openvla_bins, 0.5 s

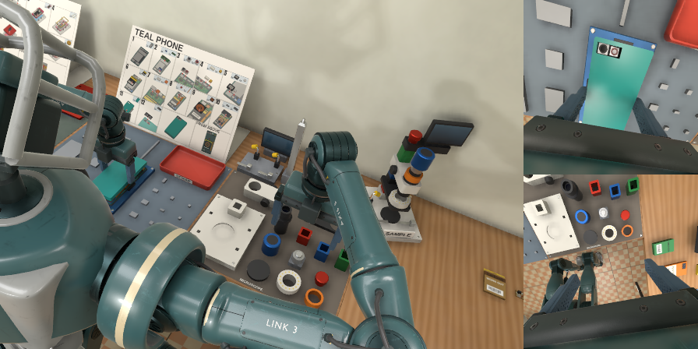R 83 108 790, -14 69 71, 91 38 -19, 110. L -395 -6 1120, -14 69 71, 91 38 -19, 77. Base. Camera 1675, 14 -69 -71

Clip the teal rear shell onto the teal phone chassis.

128 128 128 128 128 128 255 127 131 131 128 128 128 156 128 128 128
